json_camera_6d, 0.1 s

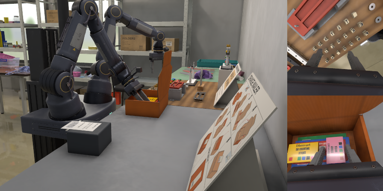R 10 34 1231, 64 77 0, -27 22 -94, 57. L 94 -162 1610, 0 97 24, -89 10 -44, 70. Base. Camera 1195, 1 -97 -24
{"right": {"position": [0.010, 0.034, 1.231], "rotation": [0.721, -0.600, -0.348, -0.266, 0.225, -0.937], "gripper": 0.057}, "left": {"position": [0.094, -0.162, 1.610], "rotation": [0.452, 0.215, -0.866, -0.892, 0.104, -0.440], "gripper": 0.070}, "base": [0.000, 0.000, 0.000]}

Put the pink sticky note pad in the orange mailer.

{"right": {"position": [0.010, 0.034, 1.231], "rotation": [0.723, -0.598, -0.346, -0.265, 0.223, -0.938], "gripper": 0.063}, "left": {"position": [0.094, -0.162, 1.610], "rotation": [0.452, 0.215, -0.866, -0.892, 0.104, -0.440], "gripper": 0.070}, "base": [0.000, 0.000, 0.000]}
